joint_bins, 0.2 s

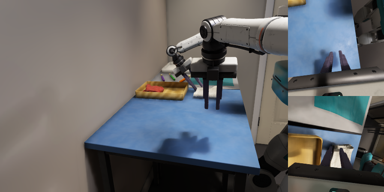R joints 90 29 -116 50 -61 104 -70, 454 -299 34, -59 1 -81, -81 2 59, 30. L joints 97 64 -92 122 -76 80 -34, 375 203 133, -1 -26 -97, -100 2 1, 24. Torso joints 324. Base. Camera 379 882 416, 31 -89 -34, -95 -31 -7

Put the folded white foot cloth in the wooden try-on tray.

129 126 129 124 129 131 127 59 128 128 128 128 128 128 128 49 128 128 128 128
